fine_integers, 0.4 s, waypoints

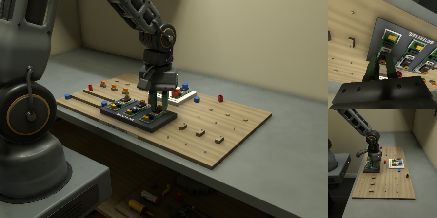R 421 -59 58, 0 0 -100, -46 89 0, 19. Base. Camera -215 -549 426, 72 54 -43, 59 -81 -2
42134,-5927,5755,-7443,30520,-27,1904,0,0,0

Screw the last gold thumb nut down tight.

42131,-5922,5843,-20570,23736,-32,1904,0,0,1
